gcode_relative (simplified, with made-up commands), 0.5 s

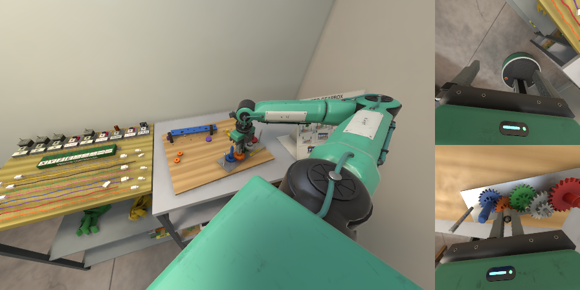R 374 -487 81, 0 0 -100, -12 -99 0, 15. L 534 299 267, 0 0 -100, 0 -100 0, 110. Base. Head -46 44. Camera 111 -59 584, 50 -51 -70, -72 -70 0

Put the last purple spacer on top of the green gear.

T1 G91 G1 X-0.1 Y0.9 Z5.6 A0.0 B0.0 C0.0 S29.5
